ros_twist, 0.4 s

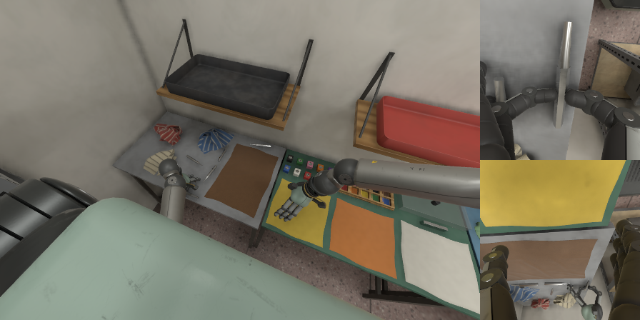R 462 -41 107, 0 34 -94, -100 0 0, 126, tips 0 -75 145, 23 74 147, 0 74 147, -23 74 147. L 360 422 5, 4 0 -100, -100 2 -4, 8, tips 0 15 129, 23 -88 140, 0 -11 131, -23 -90 140. Base. Head 23 54. Camera 121 28 806, 53 23 -81, 39 -92 0

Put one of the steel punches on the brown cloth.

right_twist: {linear: {x: 0.000, y: 0.000, z: 0.000}, angular: {x: 0.00, y: 0.00, z: 0.00}}
right_gripper: {position: 0.126}
right_thumb: {thumb_x: 0.000, thumb_y: 0.000, thumb_z: 0.000}
right_index: {index_x: 0.000, index_y: 0.000, index_z: 0.000}
right_middle: {middle_x: 0.000, middle_y: 0.000, middle_z: 0.000}
right_ring: {ring_x: 0.000, ring_y: 0.000, ring_z: 0.000}
left_twist: {linear: {x: 0.004, y: 0.000, z: 0.039}, angular: {x: 0.00, y: 0.00, z: 0.00}}
left_gripper: {position: 0.000}
left_thumb: {thumb_x: 0.000, thumb_y: 0.000, thumb_z: 0.000}
left_index: {index_x: 0.000, index_y: 0.012, index_z: 0.004}
left_middle: {middle_x: 0.000, middle_y: 0.000, middle_z: 0.000}
left_ring: {ring_x: 0.000, ring_y: 0.000, ring_z: 0.000}
cmd_vel: {linear: {x: 0.000, y: 0.000}, angular: {z: 0.000}}
head: {pan: 0.00, tilt: 0.00}
